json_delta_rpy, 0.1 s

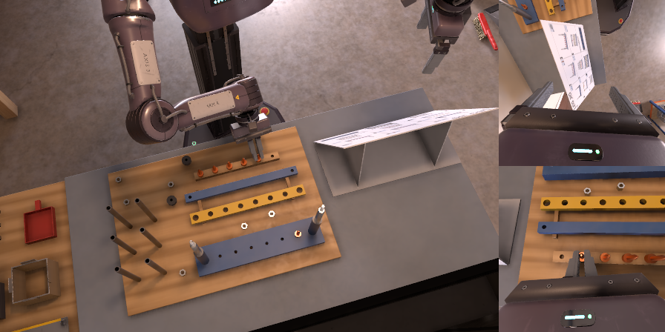R 358 -61 56, 57 -6 -82, -10 -99 0, 8. L 465 300 474, 0 0 -100, -86 50 0, 110. Base. Camera 831 -284 1216, -36 15 -92, 45 89 -3

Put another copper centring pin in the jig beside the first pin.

{"right": {"position": {"x": -0.1, "y": 0.0, "z": 5.2}, "grip": 0.00}}
